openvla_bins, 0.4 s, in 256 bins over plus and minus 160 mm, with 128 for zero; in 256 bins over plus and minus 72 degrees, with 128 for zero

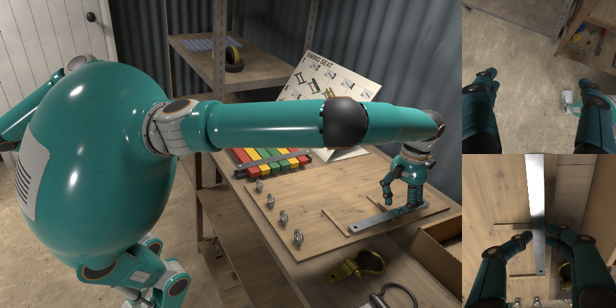R 436 135 840, -2 85 52, 41 48 -77, 20, tips 0 -19 145, 12 18 146, -12 18 146. L -457 82 1401, 36 54 76, 65 44 -62, 126, tips 0 75 145, 12 -74 147, -12 -74 147. Base. Camera 1441, 3 -83 -55

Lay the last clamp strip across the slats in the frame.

127 135 133 129 128 128 39 128 128 128 128 128 128 128 128 128 128 128 128 128 128 128 255 128 128 128 128 128 128 128 128 128 128 128 128
